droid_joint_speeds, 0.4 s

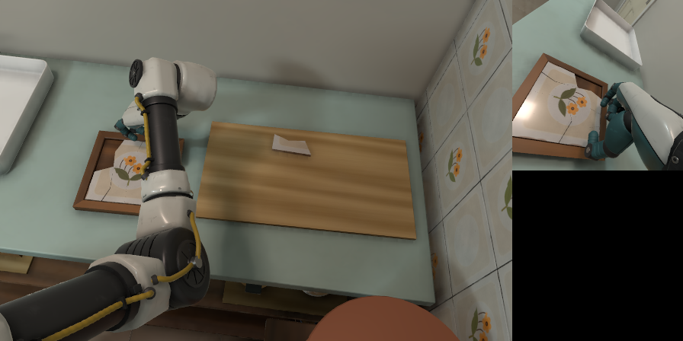R joints 20 32 79 63 -82 -60, 478 -361 51, -2 1 -100, 58 82 0, 30, tips 16 16 107, 16 78 108, 6 44 74, -10 40 66, -21 39 59. Torso joints 389. Base. Camera -56 -405 779, 49 -18 -85, -27 -96 4

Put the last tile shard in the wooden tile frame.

[-0.46, 0.53, 0.06, 0.02, 0.90, 1.06, 0.69, 0.000, 0.000, 0.000, 0.000, 0.000, 0.000, 0.000, 0.000, 0.000, 0.000, 0.000, 0.000, 0.000, 0.000, 0.000, 0.000, 0.000, 0.000, 0.000]
